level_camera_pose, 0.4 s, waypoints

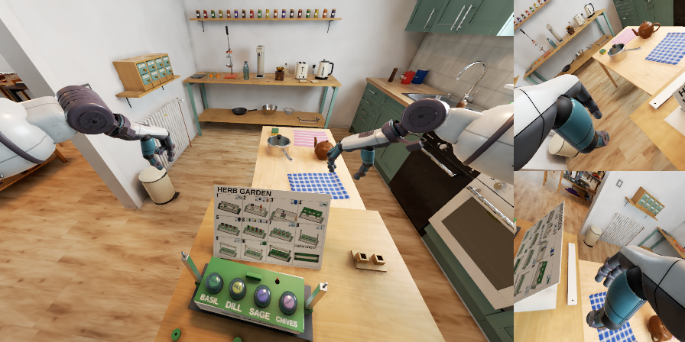R 315 396 465, 0 100 0, -81 0 59, 62, tips 21 17 154, 34 99 155, 9 99 155. L -330 370 487, 0 100 0, -32 0 -95, 15, tips 22 -34 153, 23 -83 155, 8 -55 93. Base. Camera 714, 0 65 76, 100 0 0
R579599366500600500419500559062t500500500i500500500m500500500 L418592372500600500468500405015t500500500i500500500m500500500 B500500500

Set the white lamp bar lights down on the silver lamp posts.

R562607373500600500402500517062 L417593372500600500468500405016i501500500
